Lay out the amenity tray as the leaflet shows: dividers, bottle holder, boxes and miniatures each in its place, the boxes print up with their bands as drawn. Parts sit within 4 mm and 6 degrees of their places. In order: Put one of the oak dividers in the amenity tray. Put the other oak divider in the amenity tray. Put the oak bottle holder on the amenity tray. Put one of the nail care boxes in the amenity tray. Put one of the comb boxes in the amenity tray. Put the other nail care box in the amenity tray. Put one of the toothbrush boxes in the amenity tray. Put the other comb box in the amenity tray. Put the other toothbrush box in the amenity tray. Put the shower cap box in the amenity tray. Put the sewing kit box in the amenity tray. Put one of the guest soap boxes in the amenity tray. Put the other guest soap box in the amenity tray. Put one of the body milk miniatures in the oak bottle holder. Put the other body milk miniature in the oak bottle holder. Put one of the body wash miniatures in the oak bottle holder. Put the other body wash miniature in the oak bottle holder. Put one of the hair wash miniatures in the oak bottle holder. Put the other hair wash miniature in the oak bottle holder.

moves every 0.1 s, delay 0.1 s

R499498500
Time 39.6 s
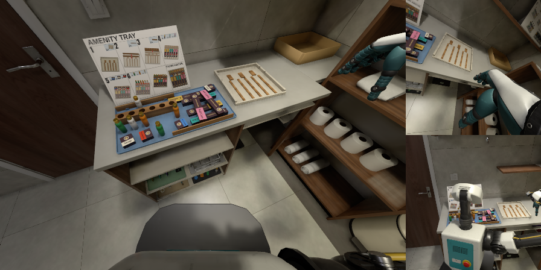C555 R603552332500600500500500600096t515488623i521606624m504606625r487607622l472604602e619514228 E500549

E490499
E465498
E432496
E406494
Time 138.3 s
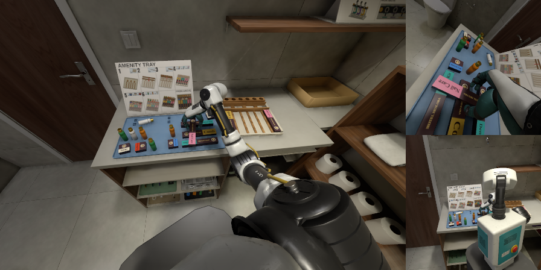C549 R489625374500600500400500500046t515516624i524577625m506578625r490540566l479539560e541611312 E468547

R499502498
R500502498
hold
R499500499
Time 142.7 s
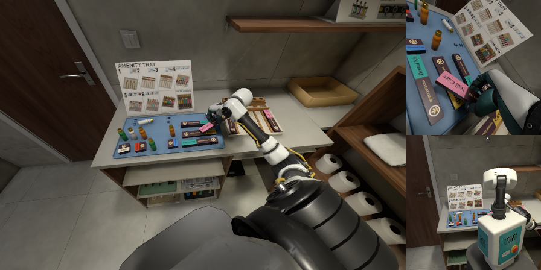C549 R522624383498600503441496581031t515525625i522571627m504570628r490540566l479539560e583603300 E468547

R537498509501533500500
R537499509501533500500
R537499509501533500500
R538499509501533500500
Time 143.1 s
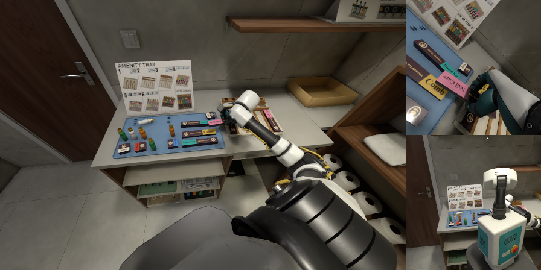C549 R537624387499600504483495598031t515525625i522571627m504570628r490540566l479539560e589598298 E468547

R538498509501533500500
R538499509501532499500
R537499509501532499500
R537499509501533499500
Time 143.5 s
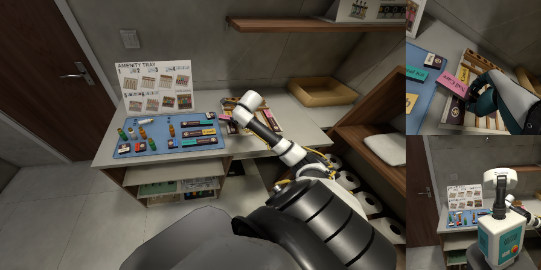C549 R553624391501600506527494596031t515525625i522571627m504570628r490540566l479539560e588599299 E468547

R537498509501533499500
R537498509501533499500
R536499509500533499500
R536499509500533499500
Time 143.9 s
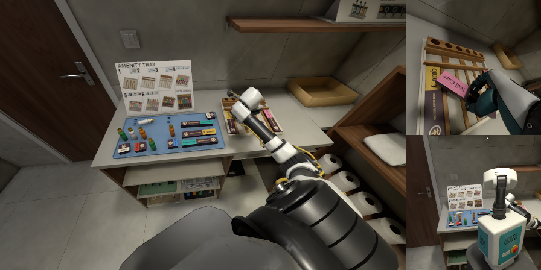C549 R568624395505600506567492574031t515525625i522571627m504570628r490540566l479539560e580602303 E468547

R537499509500533499500
R537499509500532498500
R535499508500531498500
R533498508500529498500
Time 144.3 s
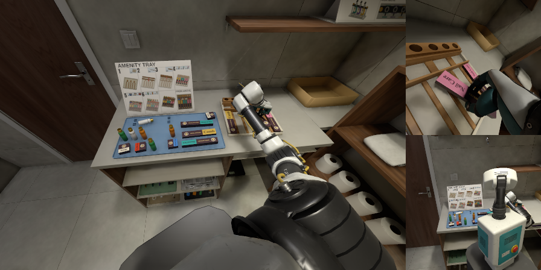C549 R584624399508600503592491538031t515525625i522571627m504570628r490540566l479539560e569601312 E468547

R526498506500524499500
R517498504500516499500
R509499501500508500500
R504498500500504500500
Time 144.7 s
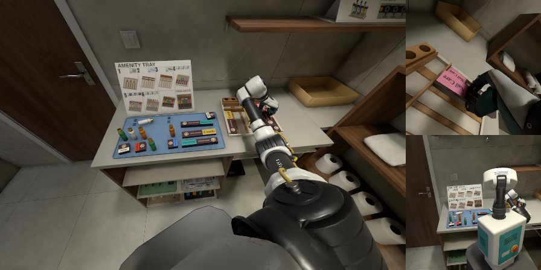C549 R593624401510600500599490509031t515525625i522571627m504570628r490540566l479539560e562596319 E468547

R502498499
R500498499501501499500
hold
hold
